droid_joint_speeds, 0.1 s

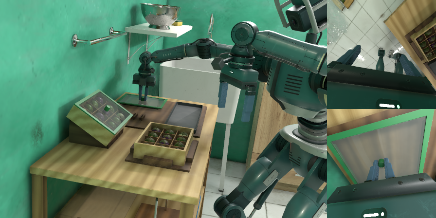R joints 92 73 -116 46 -73 73 -86, 402 -680 796, 0 -1 -100, -84 54 0, 17. L joints 111 44 -93 92 -74 101 -131, 476 223 1030, 0 0 -100, 0 -100 0, 110. Torso joints 315. Base. Camera 1053 1034 1318, -39 -87 -30, -92 38 9

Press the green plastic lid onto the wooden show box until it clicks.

[0.50, 0.27, 0.07, 0.54, -0.44, 0.35, 0.34, 1.00, 0.00, -0.01, 0.00, 0.00, 0.00, 0.00, 0.00, 0.00, 0.000, 0.000, 0.000, 0.00]
